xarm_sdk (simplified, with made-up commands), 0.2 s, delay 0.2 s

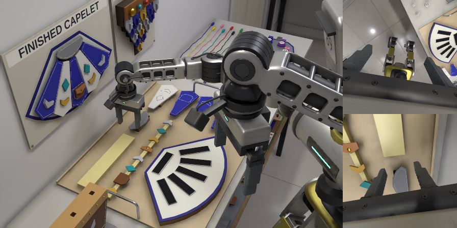R 462 -553 887, 0 0 -100, 77 -64 0, 58. L 393 94 1299, 0 0 -100, 0 -100 0, 110. Base. Camera 640 524 1800, -23 -74 -63, -95 30 0
right.set_servo_cartesian([461.8, -553.1, 887.3, 179.8, -0.1, 50.1])
right.set_gripper_position(445)
left.set_servo_cartesian([393.1, 93.6, 1299.3, -180.0, 0.0, 0.0])
left.set_gripper_position(850)
base.move(0.0, 0.0, 0.0)

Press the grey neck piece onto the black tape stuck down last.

right.set_servo_cartesian([462.3, -552.5, 887.3, 179.9, -0.2, 50.1])
left.set_servo_cartesian([392.9, 93.9, 1299.4, -180.0, 0.0, 0.0])
base.move(0.0, 0.0, -5.7)
